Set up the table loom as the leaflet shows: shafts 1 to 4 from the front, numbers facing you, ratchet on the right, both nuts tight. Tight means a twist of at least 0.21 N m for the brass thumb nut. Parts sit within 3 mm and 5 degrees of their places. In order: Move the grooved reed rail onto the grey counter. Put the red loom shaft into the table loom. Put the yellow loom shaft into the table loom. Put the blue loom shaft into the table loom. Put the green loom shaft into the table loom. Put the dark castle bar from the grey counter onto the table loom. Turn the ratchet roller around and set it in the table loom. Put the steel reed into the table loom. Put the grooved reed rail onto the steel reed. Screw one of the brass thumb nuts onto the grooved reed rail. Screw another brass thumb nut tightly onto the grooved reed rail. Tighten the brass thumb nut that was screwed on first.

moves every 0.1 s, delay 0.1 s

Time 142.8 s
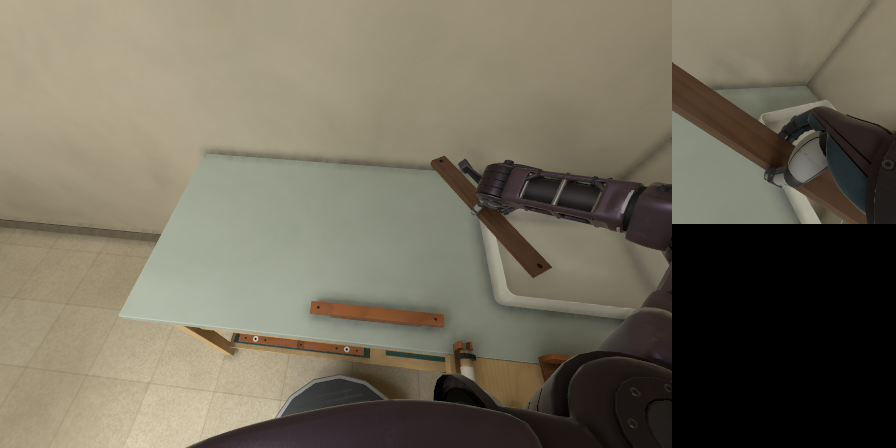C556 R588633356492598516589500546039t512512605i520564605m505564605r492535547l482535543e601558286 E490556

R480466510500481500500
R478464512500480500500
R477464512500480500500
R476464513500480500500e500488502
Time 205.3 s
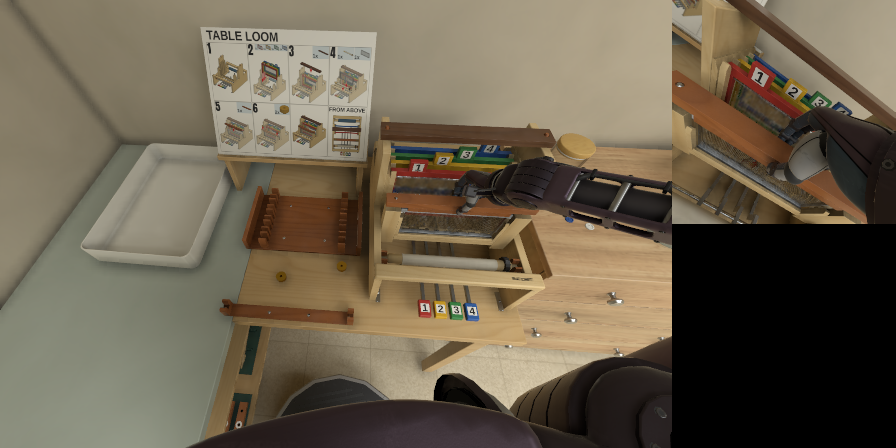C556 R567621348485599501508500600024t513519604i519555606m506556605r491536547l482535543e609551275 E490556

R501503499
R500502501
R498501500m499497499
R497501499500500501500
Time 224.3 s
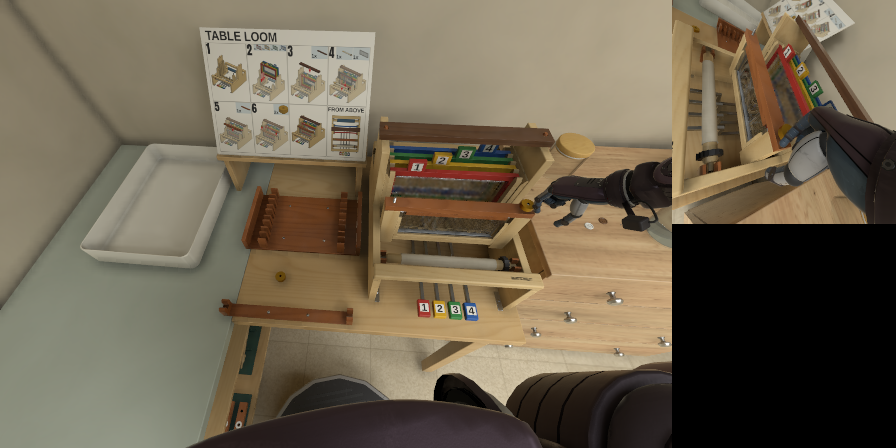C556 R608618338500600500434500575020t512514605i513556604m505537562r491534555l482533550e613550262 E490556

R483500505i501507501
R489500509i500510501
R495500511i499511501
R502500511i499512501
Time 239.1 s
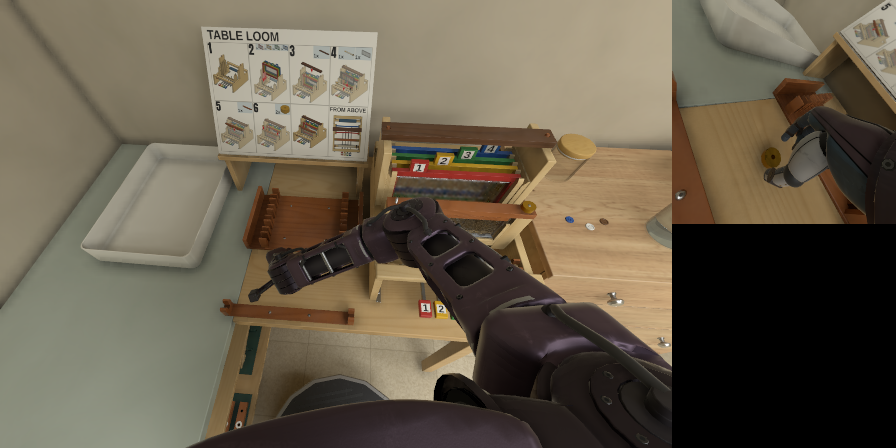C556 R462670327500600500456500590028t512512605i513567605m505537562r491534555l482533550e530589308 E490556

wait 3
R500506500t500505500i499495500
R500512501
R500513500i500495500
R500510500t500505500i500495500
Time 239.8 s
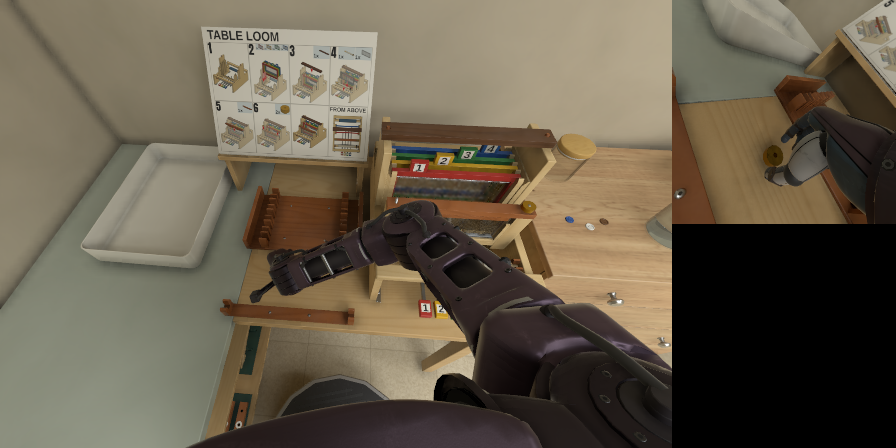C556 R463672327500600500456500590023t512515605i512564605m505537562r491534555l482533550e530590307 E490556

R500506499t500505500i500495500
Rt500505500i500495500
Rt500505500i500495500
Rt500505500i500495500
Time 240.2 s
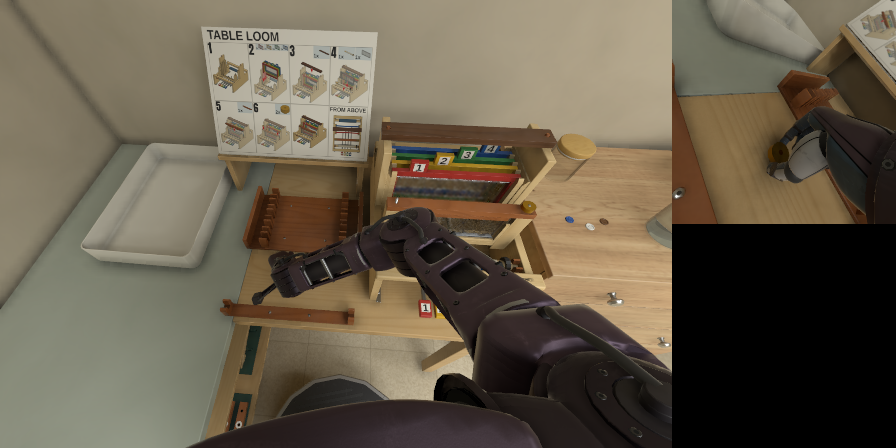C556 R463675327500600500456500590015t513520605i513559605m505537562r491534555l482533550e529592306 E490556

R500500500500500499500t500502499i500498499
R500498500t501506498i501494498r500500499l501500499
R499488500t501511497i502490497m500500497r500500497l501500498
R499474499t501513497i502488497e507484512
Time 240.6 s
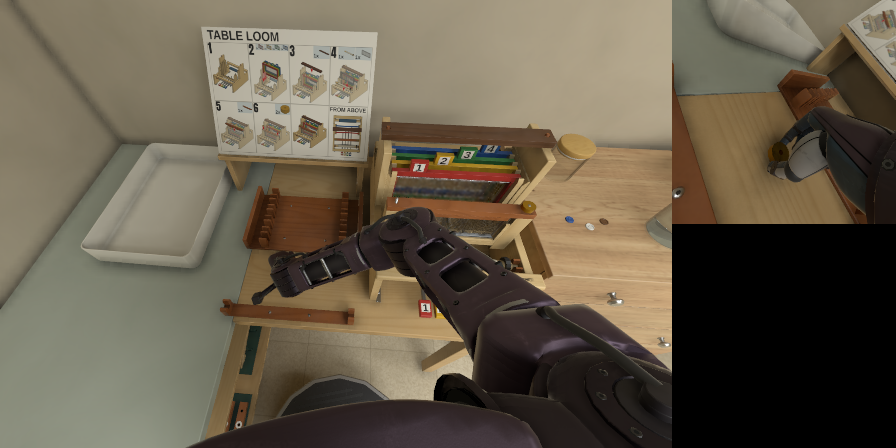C556 R463675327500600500456501590013t513521605i513557605m505537562r491534555l482533550e529592306 E490556

R499460499501499500500l501500498e510475517
R499450499m500500497r500500498l501500498e512470518
R500444500500499500500r500500498e512467518
R500443499m500500497r500500498l500500498e511466516
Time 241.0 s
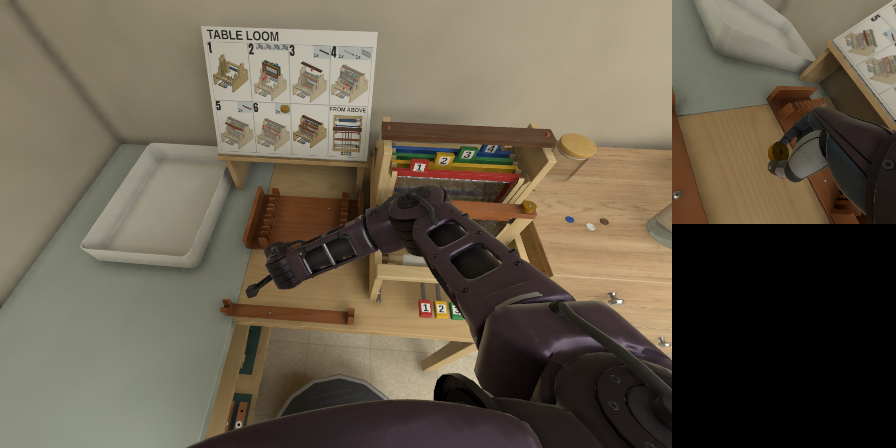C556 R463663327500600501455500590012t513522604i513556605m505537559r491534553l482533548e533583312 E490556

R501442499e510464515
R503443500500498500500m500500498r500500498l500500498e511463513
R508444502e516462511
R514445504499497499500m500500498r500501498l500501498e522462508
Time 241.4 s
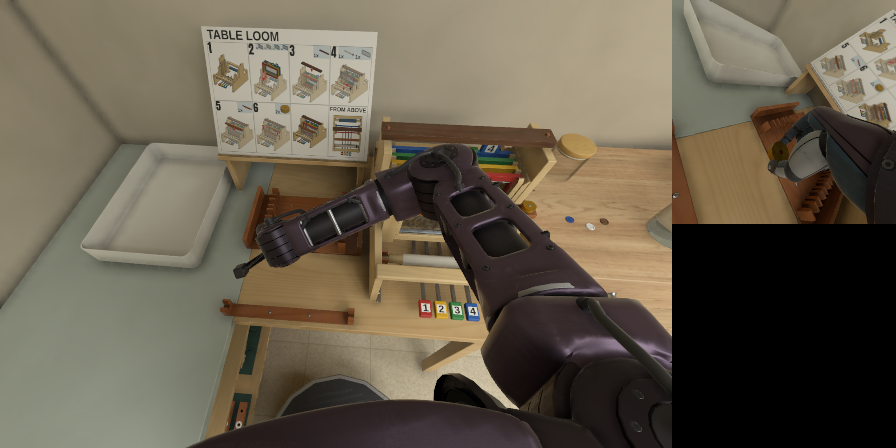C556 R463637328500600501454499589012t513522604i513556605m506537556r492534550l482533545e537569318 E490556

R523449507499497499500e531462505
R531454509500496500500e538466500
R539463511500496500500m500501499r500501499l500501499e547470495
R545471513500495500500e553475489
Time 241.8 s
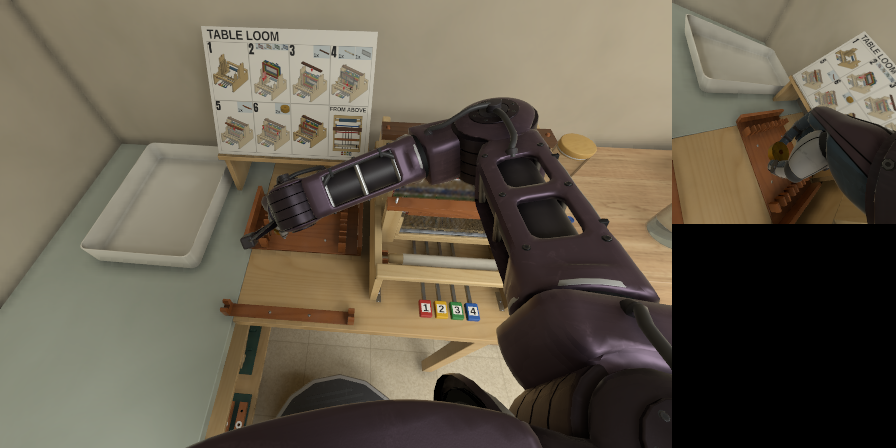C556 R472617330500600500450500587012t513522604i513556605m506537554r492535549l482534544e549554320 E490556

R550481515499495499500e555481484
R552487516500495499500
R552494515500495500500r500501499
R553497516500495500500e547490472
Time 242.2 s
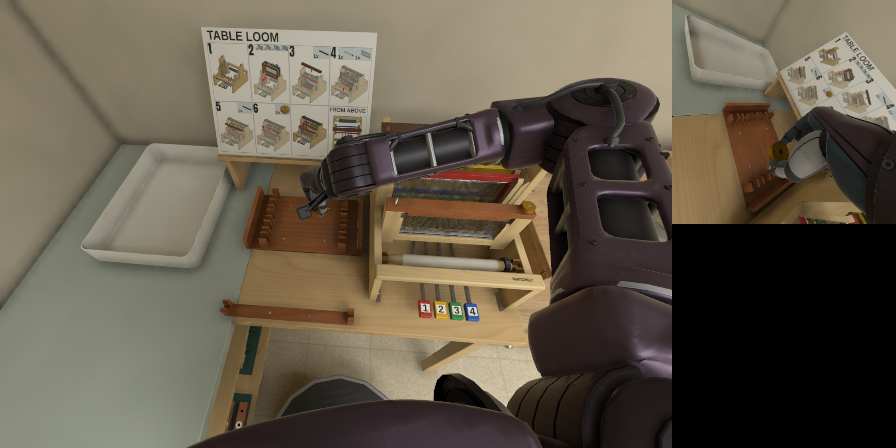C556 R492608337500600500445500583012t513522604i513556605m506538553r492535548l482535543e570547314 E490556

R553499516500495500500
R554499517500495499500
R553500516500495499500
R552500515500496500500
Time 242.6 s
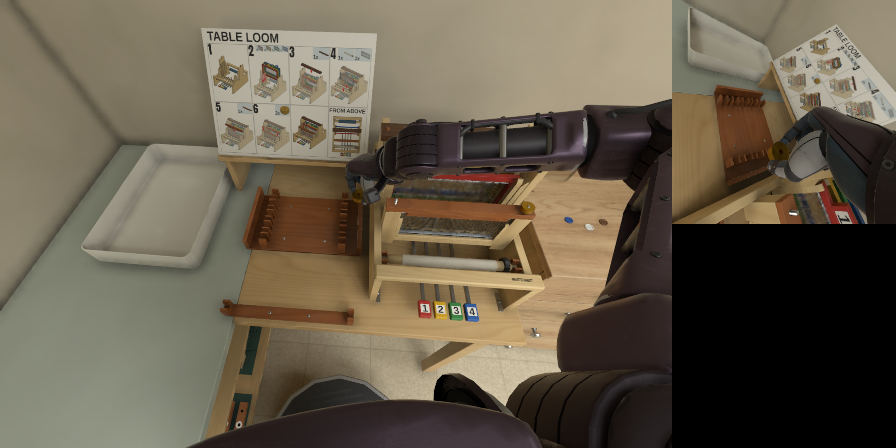C556 R513608344500600500439500579012t513522604i513556605m506538553r492536547l482535543e588544303 E490556

R541504512500497500500
R528509508500497499500
R514512504
R505511502
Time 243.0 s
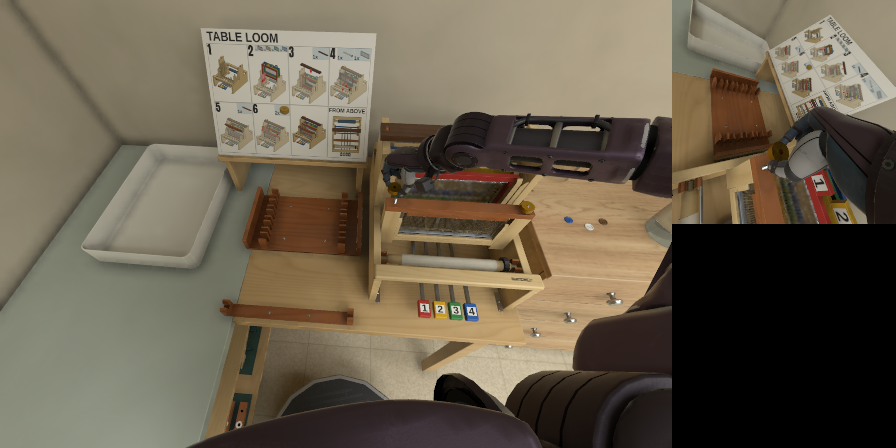C556 R530610349500600500435500576012t513522604i513556605m506538553r492536547l482535543e596544294 E490556

R500507500
R499504499
hold
R498500499
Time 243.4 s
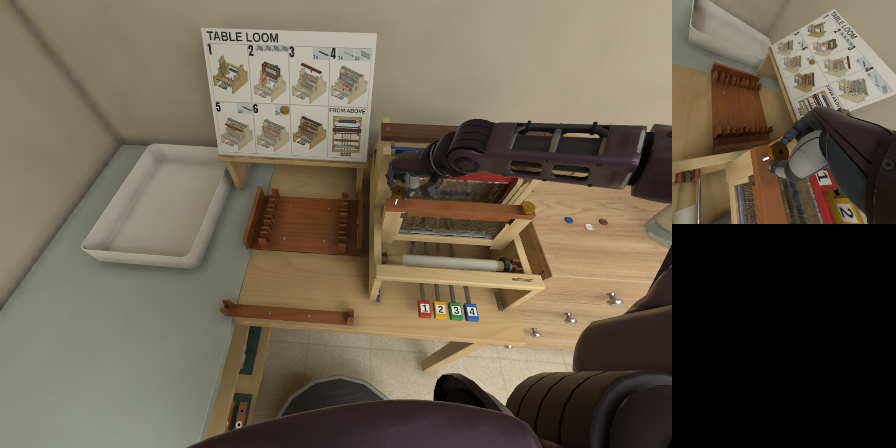C556 R532614350501600500434500575012t513522604i513556605m506538553r492536547l482535543e597546294 E490556

hold
hold
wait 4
R498499499
hold
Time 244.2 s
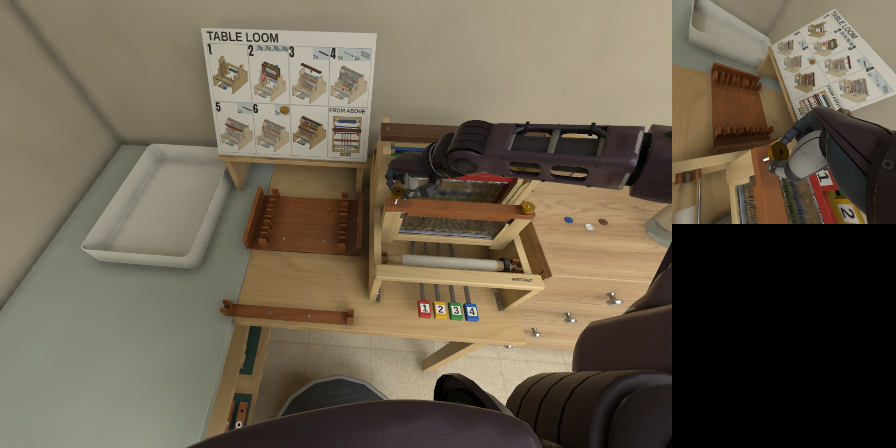C556 R532614350501600500434500575012t513522604i513556605m506538553r492536547l482535543e597546294 E490556

hold
hold
R500501499500500501500
R500503498
R500505498
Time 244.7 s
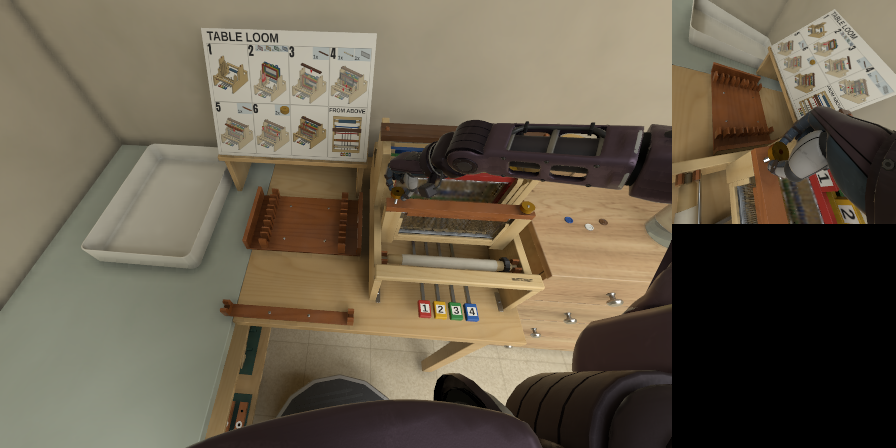C556 R532614350500600500434500575012t513522604i513556605m506538553r492536547l482535543e597546294 E490556

R499505498
R499504499
R500502500
R500501499
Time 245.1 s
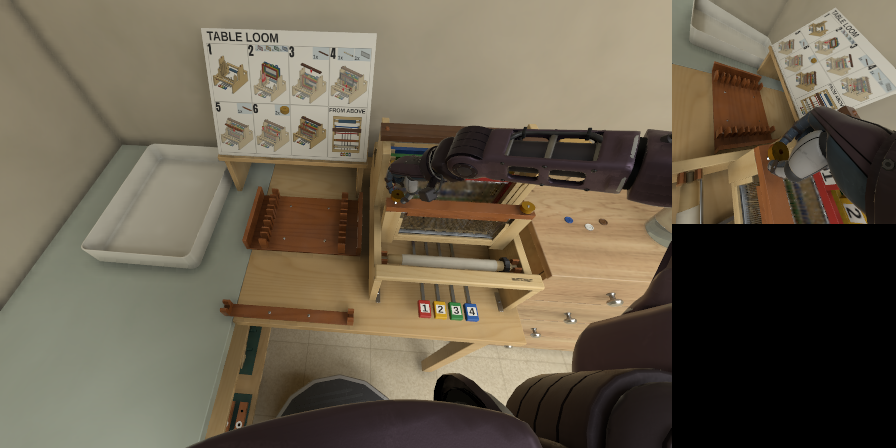C556 R532616349500600500434500575012t513522604i513556605m506538553r492536547l482535543e597547294 E490556

R499500498
R497500498
R496500499
R497500500
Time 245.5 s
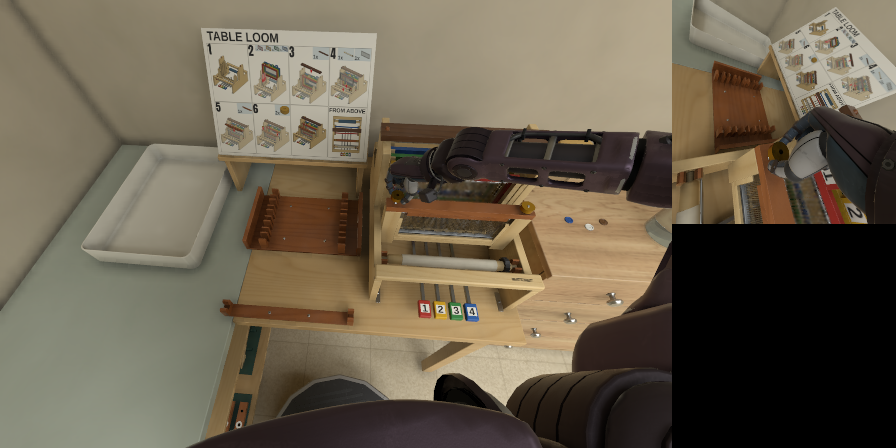C556 R532617349500600500434500575012t513523604i513556605m506538553r492536547l482535543e596547294 E490556

R499500501
R500500501
R500502499
R499503499
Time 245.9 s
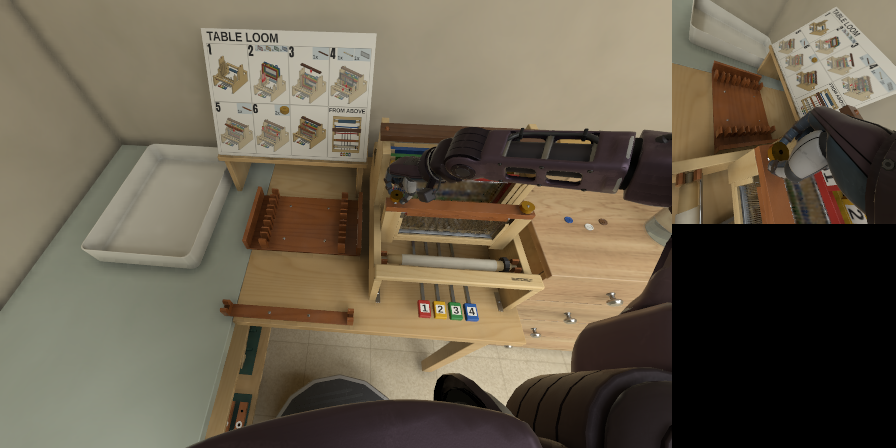C556 R532617350500600500434500575012t513522605i513556605m506538553r492536547l482535543e596547295 E490556

R499504499
R499504499
R499503499
R499502499
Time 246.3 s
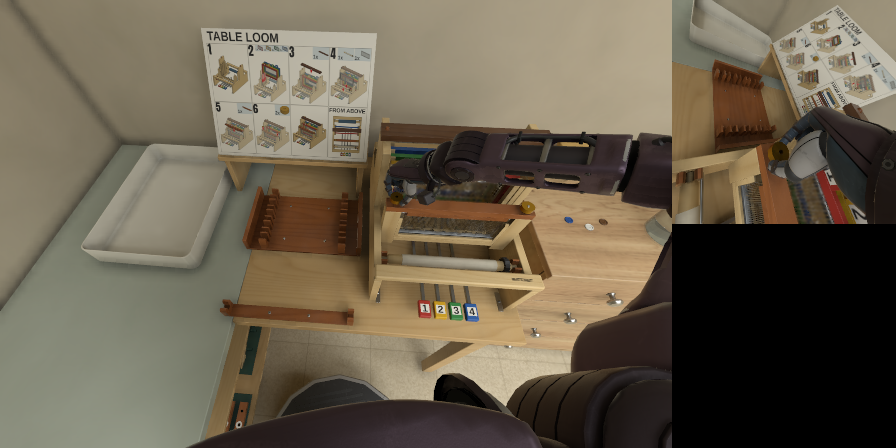C556 R532619350500600500434500575012t513522605i513556605m506538553r492536547l482535543e596548295 E490556

R499501499
R499502499t502512497
hold
hold
R499500499
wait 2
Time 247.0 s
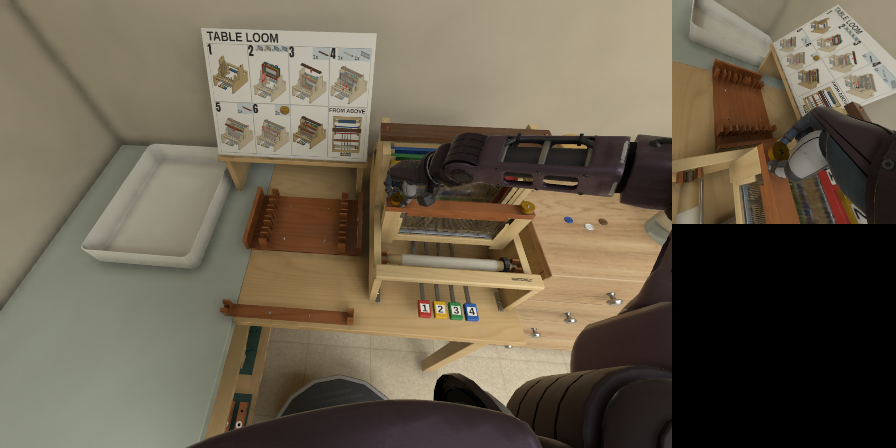C556 R532619350499600500434500575012t513522605i513556605m506538553r492536547l482535543e596548295 E490556

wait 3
R498500499t502508498i501493498
Rt500502500i500498500
R498499499t500498500i500502500
R499498498t500496500i500504500
R503497494t500493500i500507500m500500501r500500501l500500501
R509498490t500493500i500507500m500499504r500498503l501498502
R513499492t500495500m500498506r500498505l501498505
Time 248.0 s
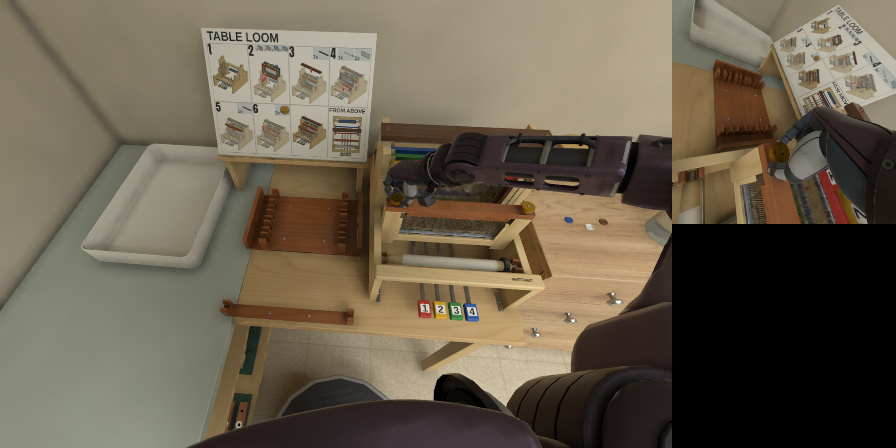C556 R533619349500600500434500575018t512518605i513561605m506538553r492536547l482535543e597548294 E490556

R515500496t500498500i500501500m500499506r500499503l500499503
R516500497i499495500m500500505r500500502l500500502
R515500495i499491500r500500502l500500501
R509500491i500489500m500500502
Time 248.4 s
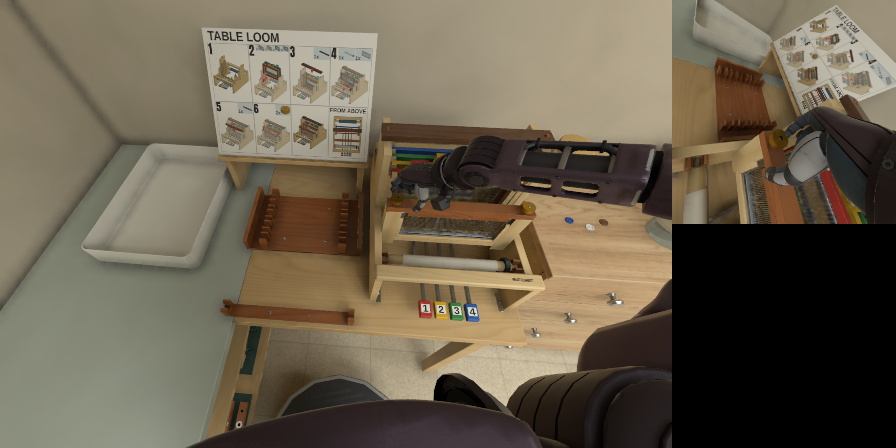C556 R538618347499600500434500575029t512514605i512574605m506536560r492534551l482533547e601548289 E490556

R502499489i501488500l500500501
R495499488i502490499r500500502l500500501
R489499489l500500501
R484500492i502497500r500500502l500500501
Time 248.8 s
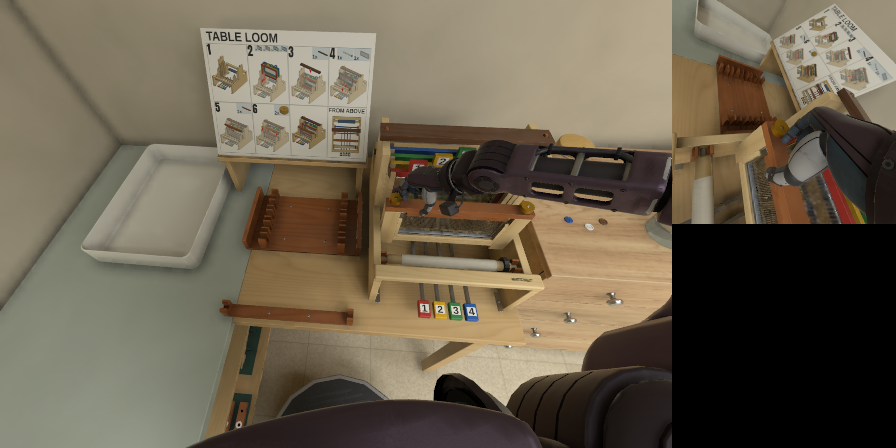C556 R540618344499600500435500576025t512514605i511565605m506536562r492534553l482533548e602548287 E490556

R481500496l500500501
R482501501i501505501
R484501505i500509501l501500501
R490501508i500512502
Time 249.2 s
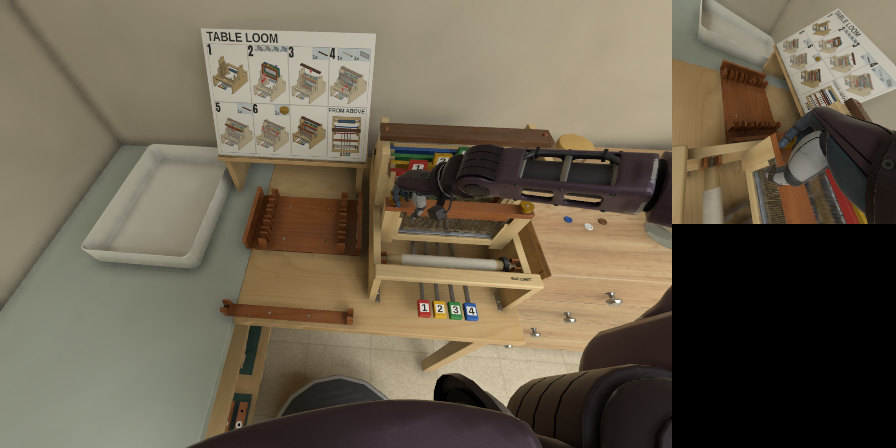C556 R534618342499600500434500575019t512514605i514555604m506536562r492534555l482533549e600549290 E490556

R495500510i499513502
R503500511i499512501
R508500510i498508500
R513500506
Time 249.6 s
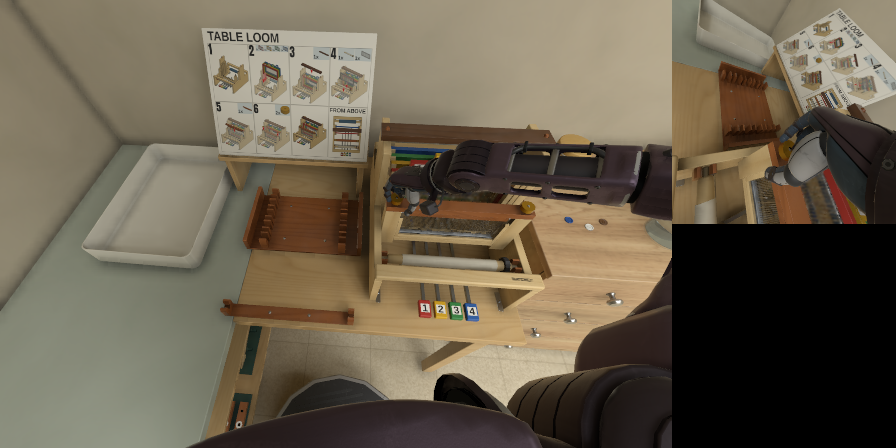C556 R533618345499600500434500575025t512514605i514566606m506536562r492534555l482533550e599549292 E490556

R515500503
R515500498i499497500
R513500495i499493500
R508500491i500491500
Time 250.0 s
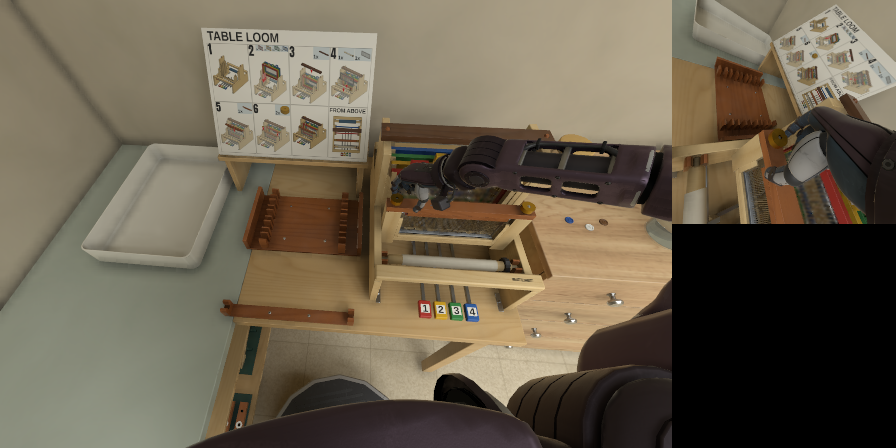C556 R538619347499600500434500575030t512514605i512575605m506536562r492534555l482533550e600549289 E490556

R502500489i501489500
R495500488i502489499e502497498
R489500489i502490499
R483500490i502493499
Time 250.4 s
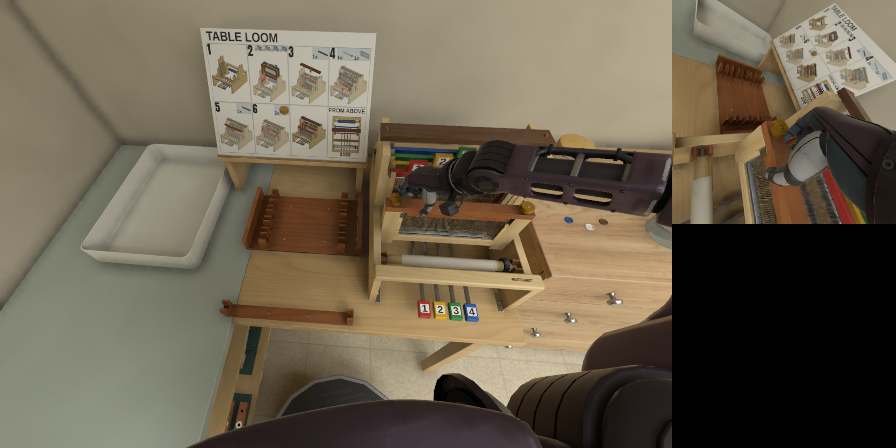C556 R540619344500600500435500576026t512514605i511568605m506536562r492534555l482533550e602548286 E490556

R479500494i502499500
R480500499i501504501
R483501505i500508502
R490501508i500511503
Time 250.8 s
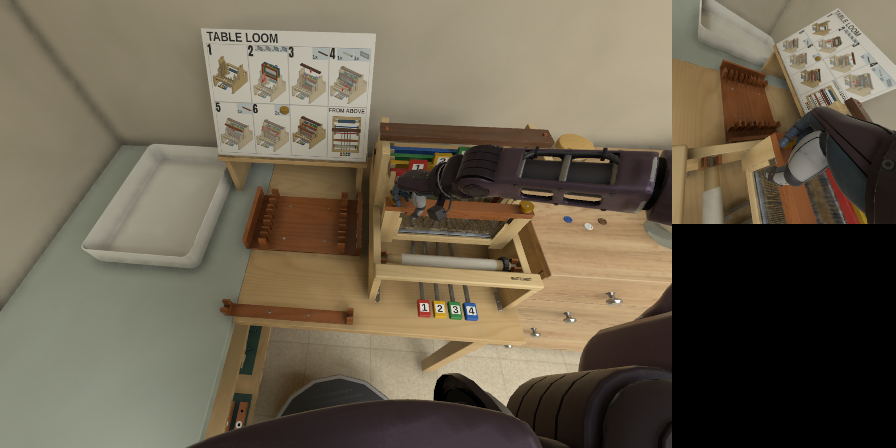C556 R535618343499600500435499576019t512514605i514555603m506536562r492534555l482533550e600548290 E490556

R496501510i499512502
R503501510i499511501
R508500510i498508500
R513500507i498505500
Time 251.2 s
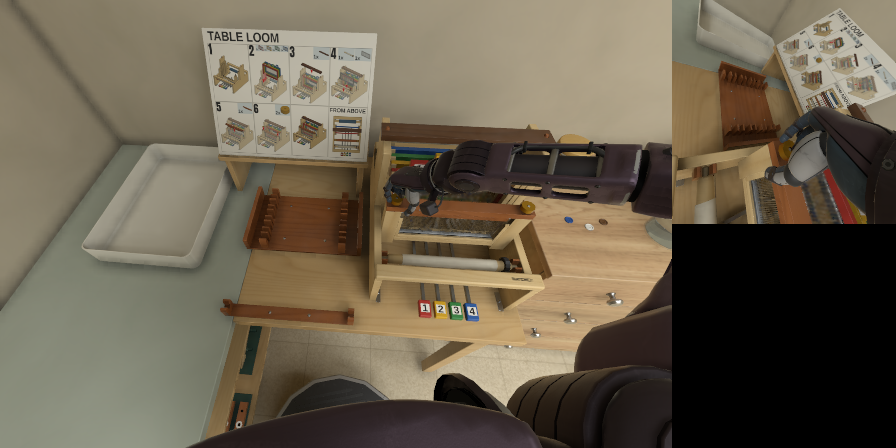C556 R533619345499600500434500575025t512514605i514566606m506536562r492534555l482533550e598548292 E490556

R516500503
R515500498i498497500
R512500494i499494500
R507500491i500491500
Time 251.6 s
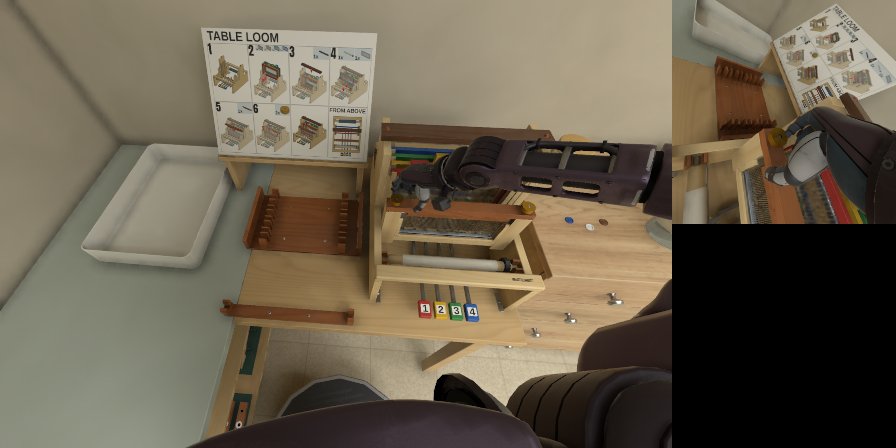C556 R538619347499600500434500575029t512514605i512575605m506536562r492534555l482533550e600548289 E490556

R502499489i501489500
R495499489i502489500
R489499489i502490500
R483500490i502493500
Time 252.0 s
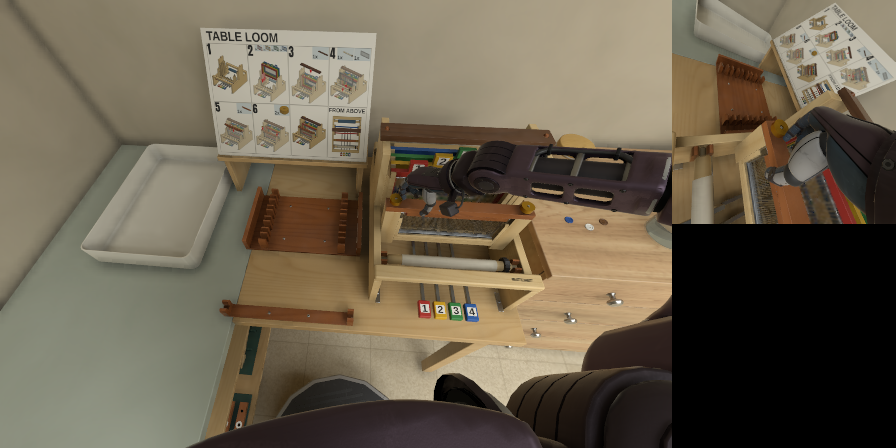C556 R540619344500600500435500576025t512514605i511567605m506536562r492534555l482533550e602548286 E490556

R479500494i502498500
R480500500i501504501
R483501505i501508501
R489501508i500511501
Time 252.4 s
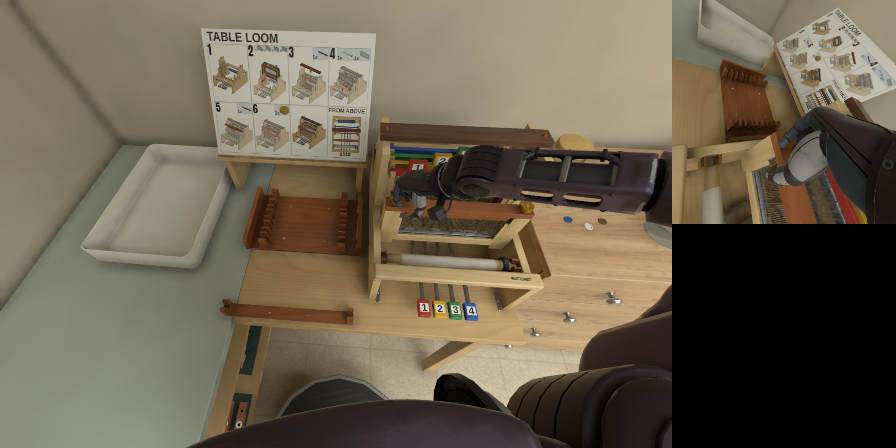C556 R535619343500600500435500576019t512514605i513555604m506536562r492534555l482533550e600549290 E490556

R495501510i499513501
R503500510i498513501
R508500509i498510501
R513500507i498506500
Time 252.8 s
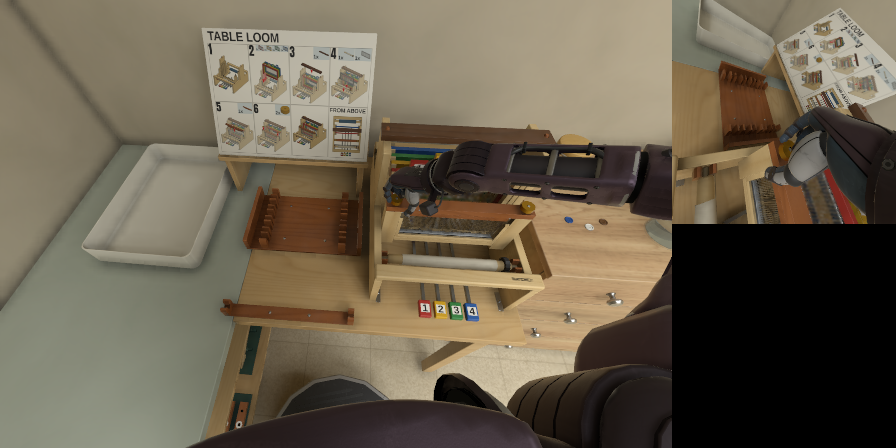C556 R533619345499600500434500575025t512514605i514566605m506536562r492534555l482533550e599549292 E490556

R515500503i498500500e505496494
R514500498i499497500e506497492
R512500495i499493500e507498491
R507500491i500491500
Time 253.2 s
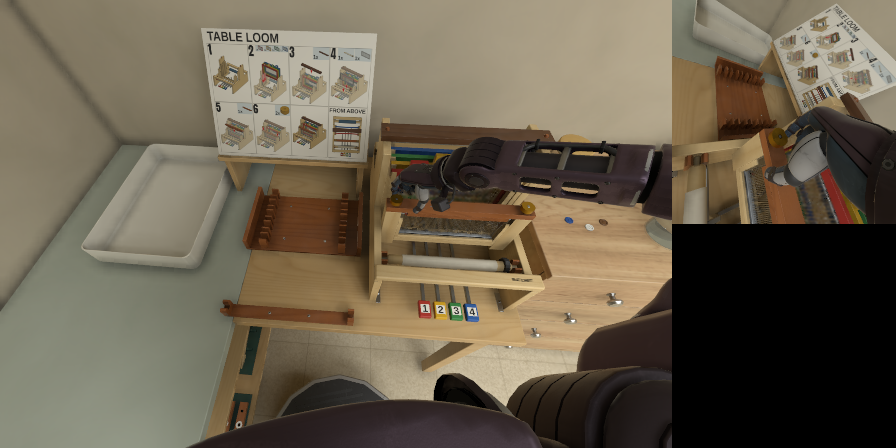C556 R538619347499600500434500575030t512514605i512575605m506536562r492534555l482533550e600548290 E490556

R502499489i501489500
R496499489i502489500
R489499489i502489500
R483500490i502493499
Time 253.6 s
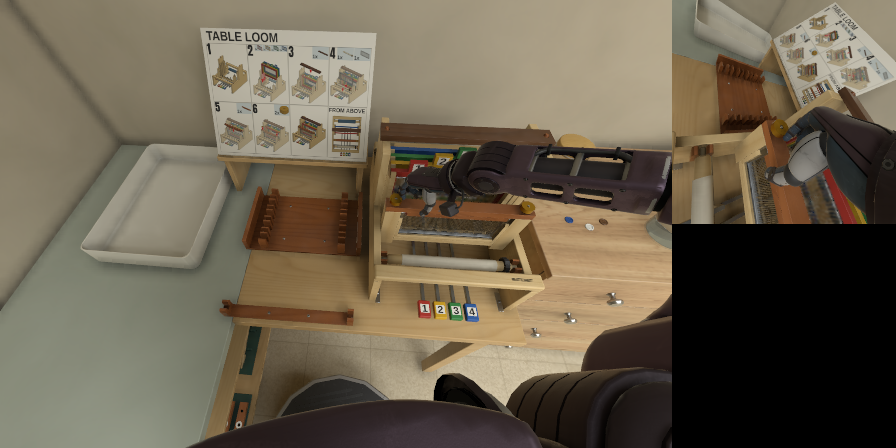C556 R540619344500600500435500576026t512514605i511568605m506536562r492534555l482533550e602548287 E490556

R478500493i502498500
R479500499i501504501
R483501505i501508502
R490501509i500510502
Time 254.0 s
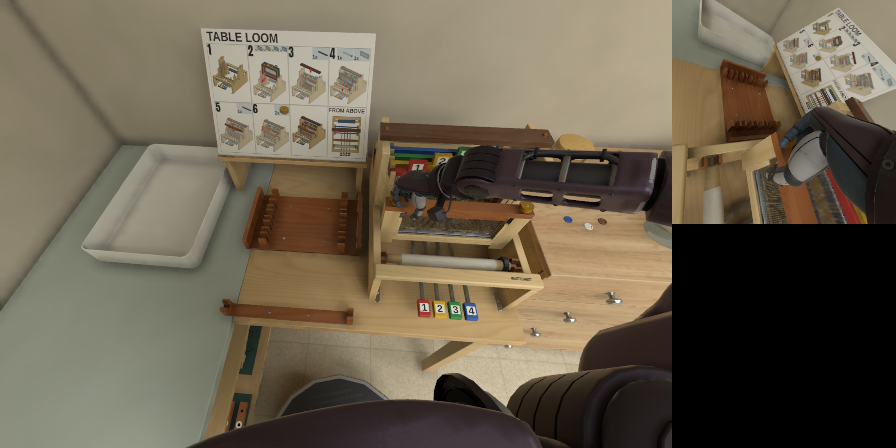C556 R534619342500600500434500576019t512514605i514555604m506536562r492534555l482533550e600549290 E490556

R496501510i499512501
R502500510i499512501
R507500509i498510500
R507500506
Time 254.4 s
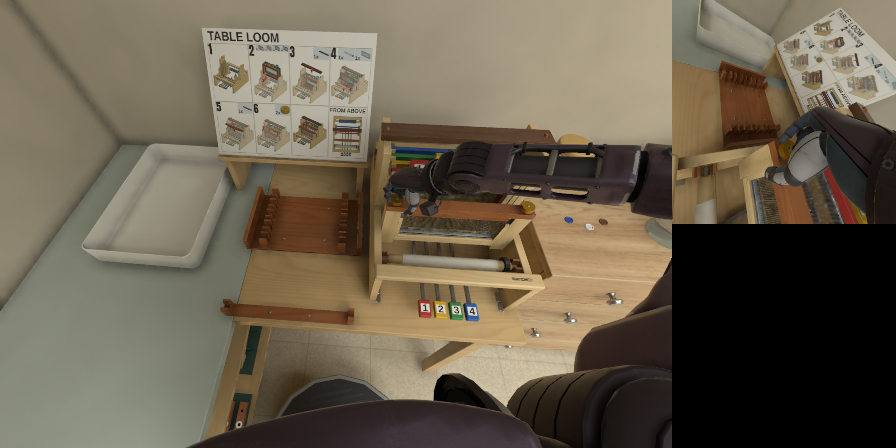C556 R533619345500600500434500575024t512514605i514565605m506536562r492534555l482533550e598549292 E490556

hold
R499499500i499497500
Ri499496500
Ri499494500
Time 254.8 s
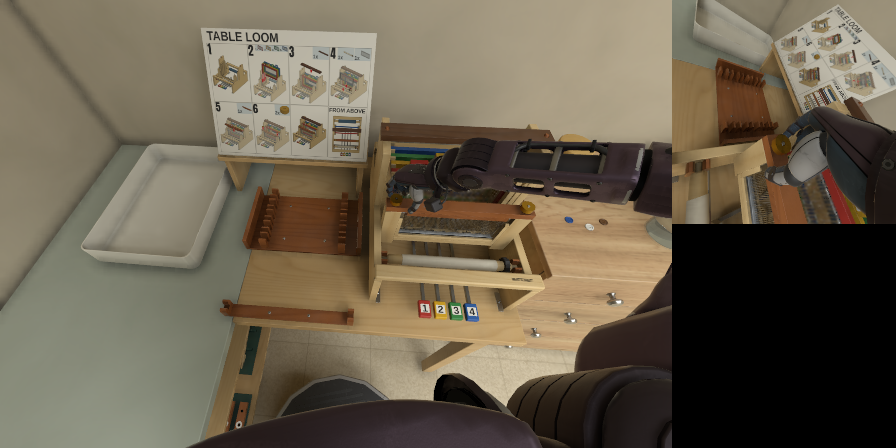C556 R534619347499600500434500575028t512514605i513572605m506536562r492534555l482533550e598548292 E490556

Ri500494500
Ri500494500
Ri500493500
R501500499
R504500499i501492499
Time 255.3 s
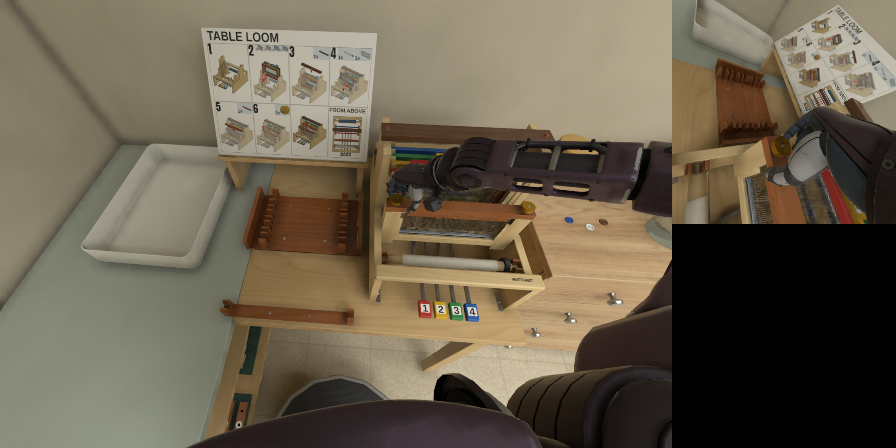C556 R534619347500600500434500575027t512514605i512569606m506536562r492534555l482533550e598548292 E490556

R506500499i501492499
R507500499i501491499
R507499499i501490499
R507499498i501489499
